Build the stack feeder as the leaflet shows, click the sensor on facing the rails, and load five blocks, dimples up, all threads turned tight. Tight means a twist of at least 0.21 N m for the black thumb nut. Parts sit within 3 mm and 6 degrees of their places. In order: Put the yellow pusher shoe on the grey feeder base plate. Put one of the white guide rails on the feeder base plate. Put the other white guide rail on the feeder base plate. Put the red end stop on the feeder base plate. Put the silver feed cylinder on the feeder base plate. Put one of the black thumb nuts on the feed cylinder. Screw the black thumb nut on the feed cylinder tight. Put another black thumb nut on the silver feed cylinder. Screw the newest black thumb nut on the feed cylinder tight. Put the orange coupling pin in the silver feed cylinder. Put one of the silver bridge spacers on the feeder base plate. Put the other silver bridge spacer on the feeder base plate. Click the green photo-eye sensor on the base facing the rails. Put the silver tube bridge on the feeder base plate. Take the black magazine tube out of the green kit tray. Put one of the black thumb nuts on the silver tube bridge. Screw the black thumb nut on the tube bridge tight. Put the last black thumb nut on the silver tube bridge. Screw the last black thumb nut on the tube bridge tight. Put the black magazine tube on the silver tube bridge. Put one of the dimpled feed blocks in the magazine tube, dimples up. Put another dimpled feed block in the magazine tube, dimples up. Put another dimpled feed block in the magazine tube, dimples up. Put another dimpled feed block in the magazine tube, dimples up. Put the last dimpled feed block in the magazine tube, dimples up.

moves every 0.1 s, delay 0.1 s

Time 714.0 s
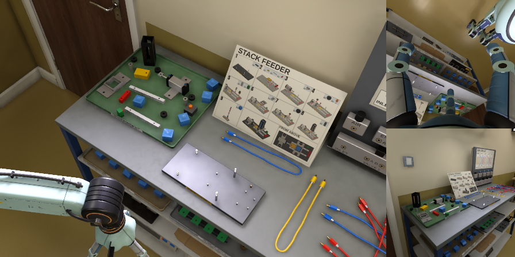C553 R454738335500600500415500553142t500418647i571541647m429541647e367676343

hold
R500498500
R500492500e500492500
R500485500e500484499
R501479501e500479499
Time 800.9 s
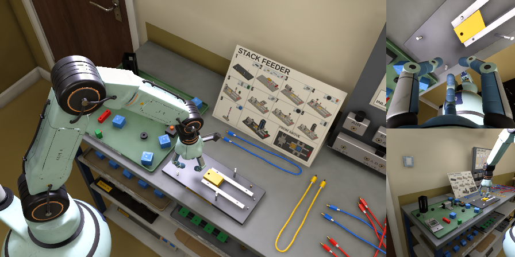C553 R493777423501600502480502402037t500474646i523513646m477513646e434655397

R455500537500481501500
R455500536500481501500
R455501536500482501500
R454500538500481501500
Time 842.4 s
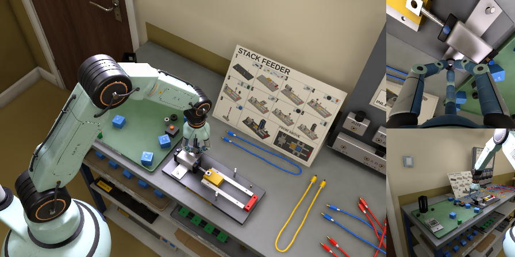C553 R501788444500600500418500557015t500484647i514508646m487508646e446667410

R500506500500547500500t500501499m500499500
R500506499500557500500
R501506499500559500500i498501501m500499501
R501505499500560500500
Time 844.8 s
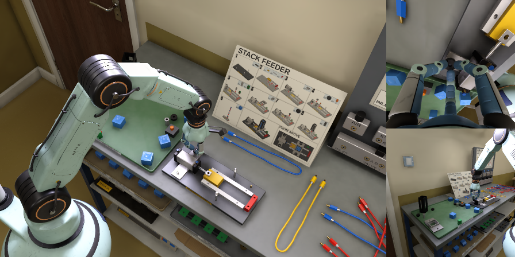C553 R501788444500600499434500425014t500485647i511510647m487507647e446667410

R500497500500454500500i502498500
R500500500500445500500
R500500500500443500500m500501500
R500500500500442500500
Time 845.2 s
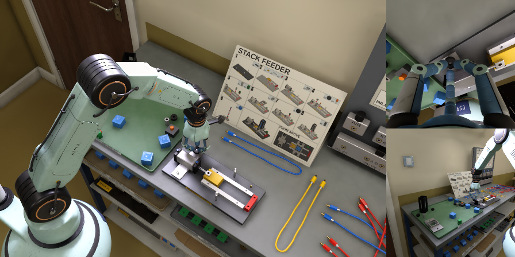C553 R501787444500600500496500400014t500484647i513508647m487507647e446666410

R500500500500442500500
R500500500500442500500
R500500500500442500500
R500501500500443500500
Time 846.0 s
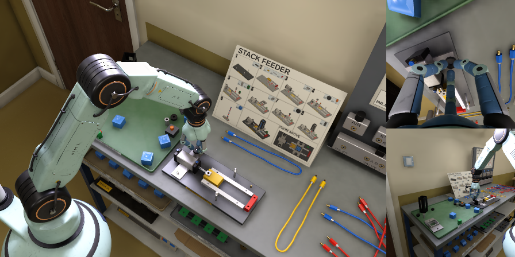C553 R501787444500600500597500526015t500484647i513508647m487508647e445666410

R500500500500442500500
R500500500499443500500
R500500500499442500500
R500500500500442500500
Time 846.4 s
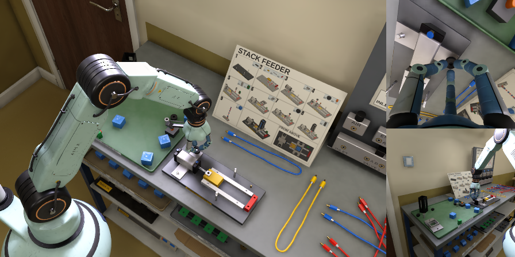C553 R501787444500600500551500586015t500484647i513508647m487508647e445666410

R500500500500442500500
R500501500499442500500
R500501500499442500500
R500500500500443500500
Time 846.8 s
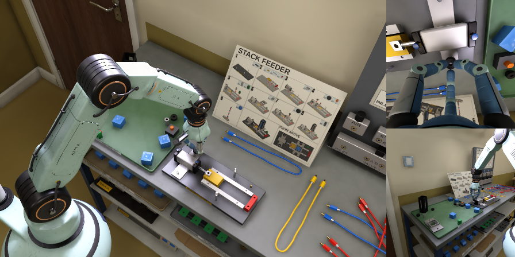C553 R501787444500600499466501594015t500484647i513508647m487508647e446666410

R500500500500446500500
R500506500500466500500
R500511500500487500500
hold
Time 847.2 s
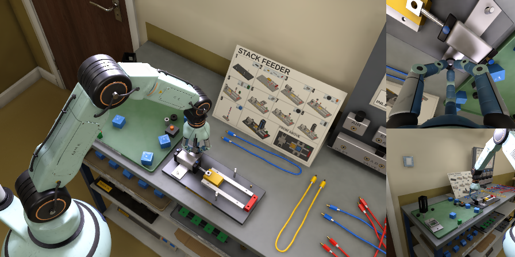C553 R501788444500600500416500555015t500484647i513508646m487508647e446667410

R500506499
hold
hold
R500505500500525500500
R500505500500550500500
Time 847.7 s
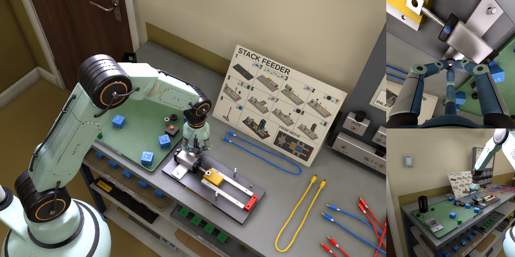C553 R501788444500600500425500567015t500484647i514507646m487508647e446667410

R500505500500558500500t500501500m500499500
R501505499500559501500
R501505499500560501500
R500505499500559500500m499499500
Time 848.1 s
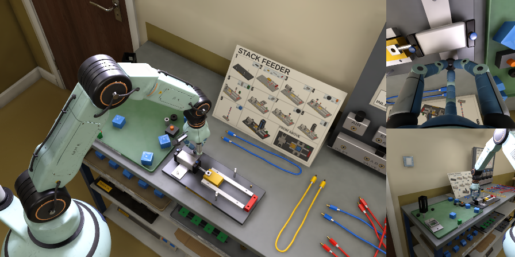C553 R501788444500600500504500600015t500485647i514507646m487509646e446667410

R500505499500559500500i499501501
R500505499500559501500m499498500
R500505499500560501500
R500505499499559501500
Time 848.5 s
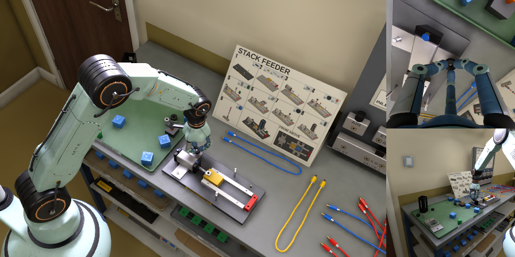C553 R501788444500600500580499560014t500485647i514507646m487508646e446667410

R500505499499558501500
R500505499500560500500i499502501
R500505499500559500500t500499500
R499505499500559501500m499498501
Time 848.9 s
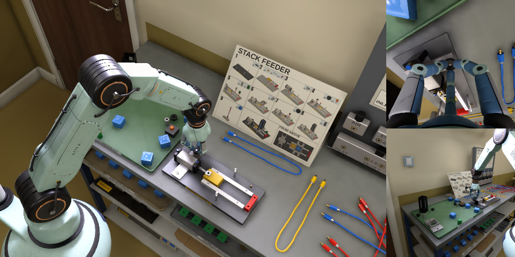C553 R501788444501600500599499488014t500485647i513507646m487508646e446667410

R499505499500559501500
R499505499500560500500
R499505499500559500500t500501500
R499505500500559501500i499503501
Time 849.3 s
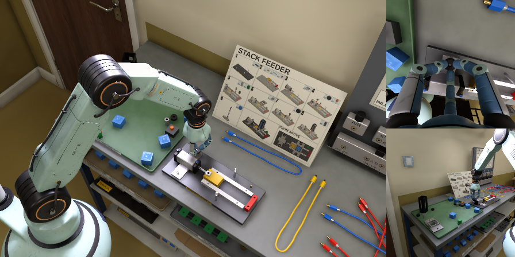C553 R502788444501600500554499416014t500484647i513507647m487508647e446667410

R499506500500559501500i500501500
R499506501501559500500i500499500
R499505501501560499500i501498499
R499504501500556500500m497494500
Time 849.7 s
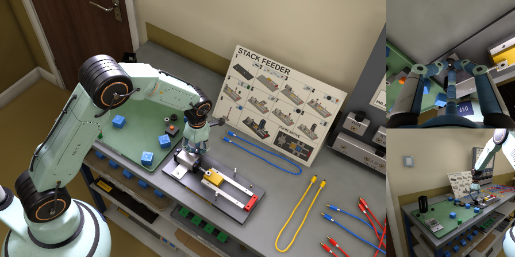C553 R501789443500600500469500405014t500486646i513509647m488510647e447667410

R500499501500534500500
R500494501500509500500t500499501
R500495500500478500500m498496499
R500498500500454500500m501501499
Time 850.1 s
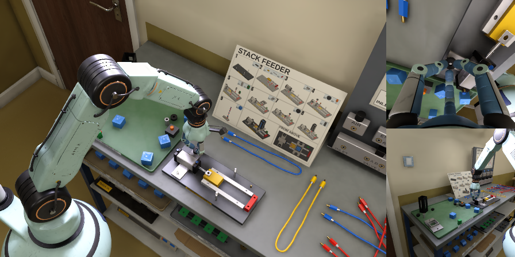C553 R501787444500600500439500421015t500485647i513507646m485505647e446667410

R500499500500445500500m502503500
R500500500500443500500
R500500500500441500500
R500500500500441500500
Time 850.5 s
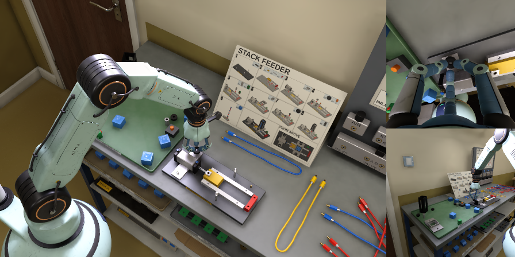C553 R501787444500600500529500404015t500485647i513507646m487507647e446666410

R500500500500442500500
R500500499500443500500
R500500499500442500500
R500500500500443500500
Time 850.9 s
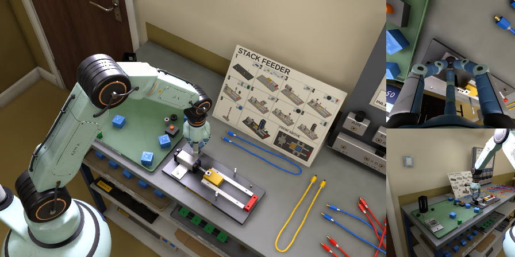C553 R501787444500600500593500462014t500485647i513507646m487507647e446666410

R500501500499442500500
R500501500499442500500
R500500500500442500500
R500500500500443500500
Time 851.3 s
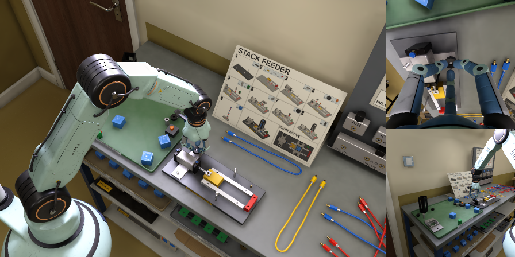C553 R501787444500600499592500538014t500485647i513507646m487507647e446666410

R500500500500443500500
R500500500500442500500
R500500500500442500500
R500500500500442500500
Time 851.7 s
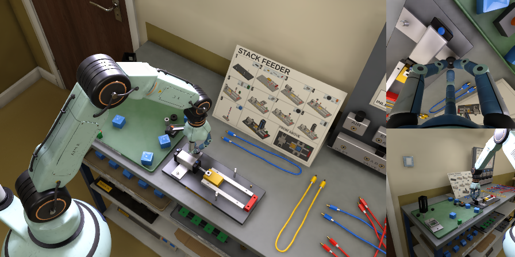C553 R501787444500600500518500598014t500485647i513507646m487507647e446666410

R500500500499443500500
R500500500499443500500
R500501500500442500500
R500501500500446500500
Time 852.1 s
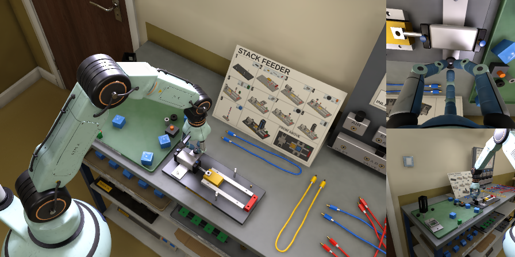C553 R501787444500600500445500583014t500485647i513507646m487507647e446666410

R500506500500467500500
R500510500500488500500
R500508500
Ri499500500
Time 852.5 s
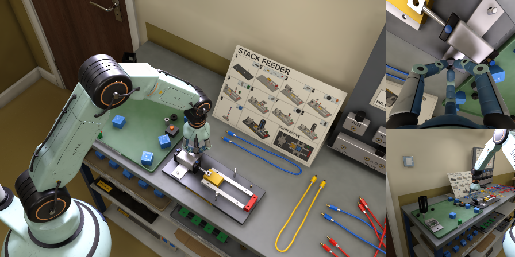C553 R501788444500600500416500554014t500485647i514508647m488507646e446667410

Rt500500499
Rm498501502
R500505499499505500500i498500500m498502502
R500505499499525500500
R500505499500547500500
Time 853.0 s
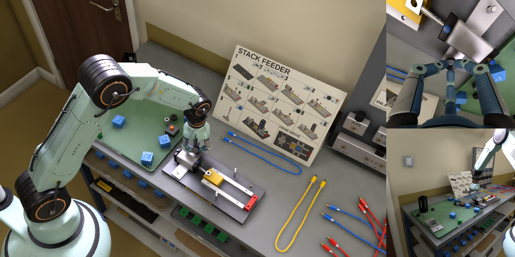C553 R501788444500600500420500560014t500485646i514507647m488508645e446667410

R500505499500557501500m497501503
R500505499500558501500i498501500
R500505499499559501500i498502500m496500503
R499505499499560501500
